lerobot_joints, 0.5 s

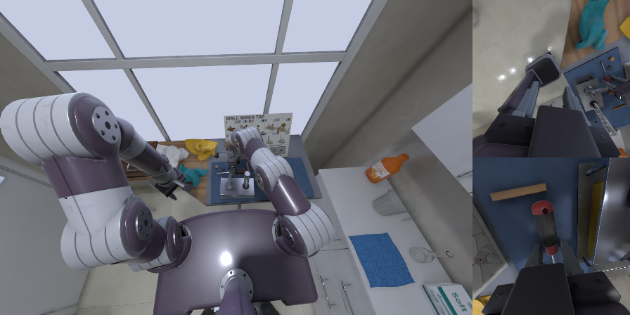R joints -20 85 1 65 6 39 106, 478 -20 40, -17 1 -99, -99 2 17, 38. L joints 8 2 29 136 1 13 40, 270 217 286, 0 -1 -100, 75 -66 0, 50. Torso joints 935. Base. Camera 13 -5 928, 53 -5 -84, -9 -100 0
{"right_j1.pos": -20.1, "right_j2.pos": 85.1, "right_j3.pos": 0.8, "right_j4.pos": 64.6, "right_j5.pos": 6.1, "right_j6.pos": 38.6, "right_j7.pos": 106.1, "right_grip.pos": 41, "left_j1.pos": 7.9, "left_j2.pos": 1.8, "left_j3.pos": 29.1, "left_j4.pos": 136.2, "left_j5.pos": 1.4, "left_j6.pos": 13.2, "left_j7.pos": 39.6, "left_grip.pos": 54, "t1.pos": 935.5, "forward.pos": 0.0, "left.pos": 0.0, "turn_left.pos": 0.0}

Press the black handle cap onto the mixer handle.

{"right_j1.pos": -21.6, "right_j2.pos": 77.7, "right_j3.pos": 1.8, "right_j4.pos": 69.6, "right_j5.pos": 5.2, "right_j6.pos": 37.7, "right_j7.pos": 87.8, "right_grip.pos": 38, "left_j1.pos": 7.9, "left_j2.pos": 1.8, "left_j3.pos": 29.0, "left_j4.pos": 136.1, "left_j5.pos": 1.4, "left_j6.pos": 13.2, "left_j7.pos": 39.6, "left_grip.pos": 54, "t1.pos": 935.4, "forward.pos": 0.0, "left.pos": 0.0, "turn_left.pos": 0.0}
